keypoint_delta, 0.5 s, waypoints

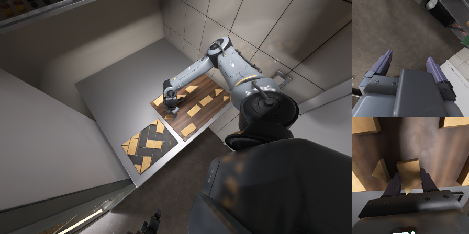R -28 803 364, 0 100 0, 74 -1 -67, 51. L -117 805 -279, 0 100 0, 43 0 90, 94. Base. Head -64 67. Camera 842, 0 92 39, 100 0 0

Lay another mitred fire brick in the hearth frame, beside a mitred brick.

R498476494504500493493501506 L500500500 B500500500 E500500
